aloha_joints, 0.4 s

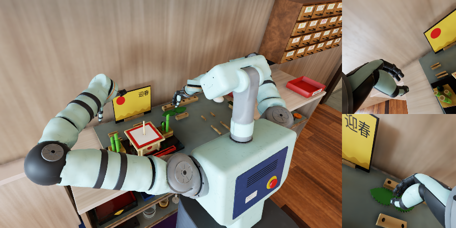R joints 121 57 -116 103 -128 50 -85, 609 -125 886, 2 28 -96, 97 -25 -5, 12, tips 13 27 104, 20 51 106, 6 51 105. L joints 145 98 -115 121 -125 90 -136, 498 330 1054, 0 0 -100, -94 -34 0, 22, tips 13 -22 105, 20 -57 105, 5 -57 105. Torso joints 163. Base. Camera -179 444 1584, 65 -45 -62, -53 -84 5
[2.534, 1.713, -2.001, 2.118, -2.178, 1.565, -2.376, 0.27, 0.013, -0.022, 0.105, 0.020, -0.057, 0.105, 0.005, -0.057, 0.105, 2.113, 0.990, -2.031, 1.801, -2.235, 0.871, -1.475, 0.15, 0.013, 0.027, 0.104, 0.020, 0.051, 0.106, 0.006, 0.051, 0.105, 0.163, 0.000, 0.000, 0.000]

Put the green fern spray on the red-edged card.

[2.535, 1.713, -2.001, 2.120, -2.179, 1.567, -2.376, 0.27, 0.013, -0.022, 0.105, 0.020, -0.057, 0.105, 0.005, -0.057, 0.105, 1.971, 1.019, -2.022, 1.693, -2.116, 0.557, -1.720, 0.14, 0.013, 0.027, 0.105, 0.020, 0.052, 0.105, 0.006, 0.052, 0.105, 0.163, 0.000, 0.000, 0.000]
